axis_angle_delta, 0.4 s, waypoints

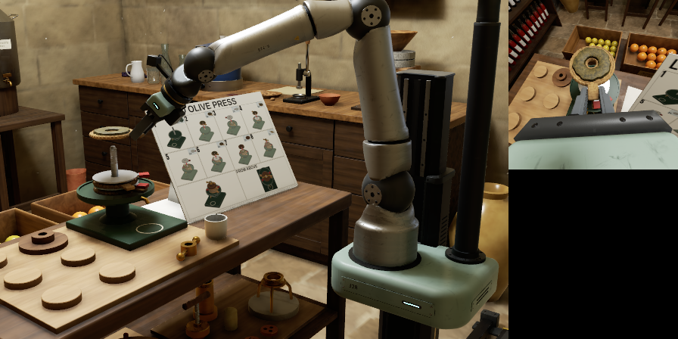R 347 -471 244, 24 -68 -70, -94 -34 0, 20. Base. Camera 1259 577 548, -76 -59 -28, -62 79 -1

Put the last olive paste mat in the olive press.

position: 0.1 0.0 -4.3; gripper: 0.0
base: 0.0 0.0 0.0
